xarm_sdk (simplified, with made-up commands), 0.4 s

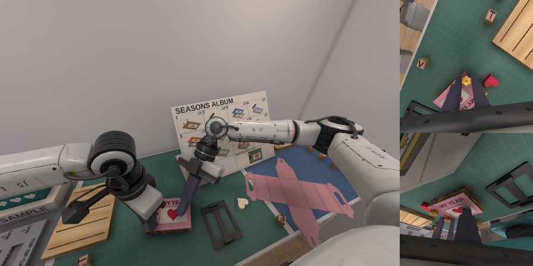R 348 -76 848, -31 57 -76, -88 -47 0, 0. L 359 16 845, 0 0 -100, 85 53 0, 23. Base. Head -26 36. Camera 148 -38 1264, 73 -35 -58, -43 -90 0
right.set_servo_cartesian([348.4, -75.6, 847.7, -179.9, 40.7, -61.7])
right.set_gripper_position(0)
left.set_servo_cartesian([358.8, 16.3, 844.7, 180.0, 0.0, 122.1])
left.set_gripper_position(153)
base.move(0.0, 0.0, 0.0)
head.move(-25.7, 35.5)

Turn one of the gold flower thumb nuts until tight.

right.set_servo_cartesian([348.2, -75.8, 839.5, -180.2, 40.1, -61.9])
right.set_gripper_position(3)
left.set_servo_cartesian([359.7, 15.8, 844.8, 180.0, 0.1, 128.2])
left.set_gripper_position(258)
base.move(-0.1, 0.0, 0.0)
